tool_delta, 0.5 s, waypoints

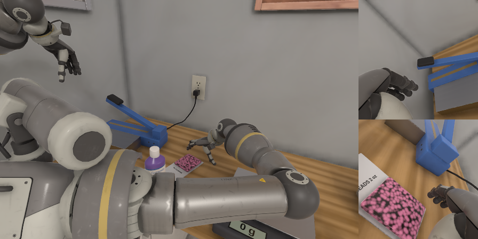R 100 489 654, 0 100 1, -69 -1 72, 81, tips 13 -32 89, 18 110 90, 3 111 91, -11 111 88, -26 105 69. L -334 134 587, 0 100 0, 2 0 -100, 81, tips 13 10 103, 18 -89 104, 3 -89 105, -11 -90 102, -24 -88 86. Camera 1331, 1 43 90, 100 -2 0

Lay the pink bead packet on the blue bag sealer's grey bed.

R543538504500500497500t500500500i500501500m500500500r500500500l500500500 L500500500
